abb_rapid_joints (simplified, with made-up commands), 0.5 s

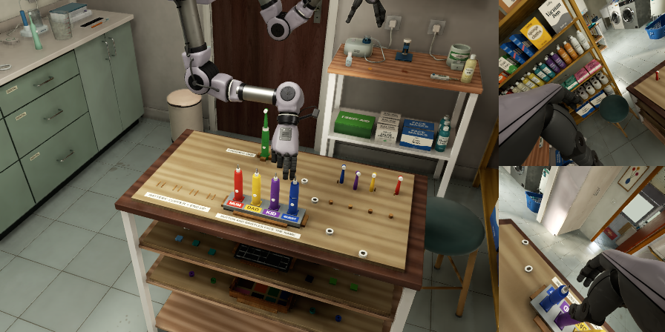R joints 3 1 88 -35 -83 79, 432 -380 196, 0 0 -100, 23 -97 0, 40, tips 15 19 124, 23 74 125, 5 74 125, -11 40 66, -27 37 59. L joints 24 2 120 2 -107 1, 520 278 461, 0 0 -100, -100 0 0, 96, tips 15 12 123, 26 -105 124, 5 -106 125, -16 -106 122, -40 -102 103. Torso joints 781. Base. Camera 679 -1402 953, -28 77 -58, 94 35 0
T_ROB_R: MoveAbsJ [2.5,1.2,88.0,-34.9,-82.7,78.9], v10, fine, tool0;
T_ROB_R: g_MoveTo 39.9;
T_ROB_R: Set_thumb [14.7,19.4,124.2];
T_ROB_R: Set_index [23.0,74.5,125.3];
T_ROB_R: Set_middle [5.0,74.2,125.3];
T_ROB_R: Set_ring [-11.3,40.2,66.0];
T_ROB_R: Set_little [-27.0,37.2,59.1];
T_ROB_L: MoveAbsJ [24.3,2.1,119.8,2.1,-107.1,1.1], v10, fine, tool0;
T_ROB_L: g_MoveTo 96.0;
T_ROB_L: Set_thumb [15.0,12.0,123.1];
T_ROB_L: Set_index [25.9,-105.4,124.4];
T_ROB_L: Set_middle [5.0,-106.2,125.3];
T_ROB_L: Set_ring [-16.1,-106.3,121.7];
T_ROB_L: Set_little [-39.7,-102.0,103.2];
Set_torso [781.4];
Set_base [0.0,0.0,0.0];

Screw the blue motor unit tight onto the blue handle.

T_ROB_R: MoveAbsJ [-0.3,3.9,92.6,-27.6,-72.4,60.5], v60, fine, tool0;
T_ROB_R: g_MoveTo 39.8;
T_ROB_R: Set_thumb [15.0,18.9,124.2];
T_ROB_R: Set_index [23.2,74.5,125.3];
T_ROB_R: Set_middle [5.0,73.9,125.3];
T_ROB_R: Set_ring [-11.4,40.2,65.6];
T_ROB_R: Set_little [-27.2,37.1,59.2];
Set_base [0.1,0.0,0.0];
